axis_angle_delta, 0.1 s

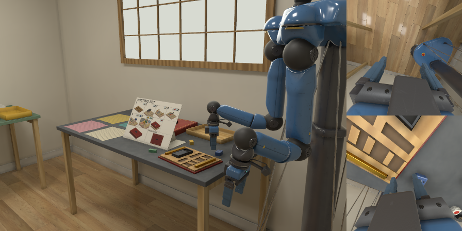R 382 -255 75, 0 0 -100, 12 -99 0, 44. L 305 377 124, 14 -8 -99, -47 -88 1, 94. Base. Camera 371 1326 654, 14 -96 -25, -99 -14 -2

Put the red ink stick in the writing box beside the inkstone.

right position: -0.7 -2.0 0.0; rotation: 0.01 0.00 -1.00 9.0
left position: 0.0 0.0 0.0
base: 0.0 0.0 0.0
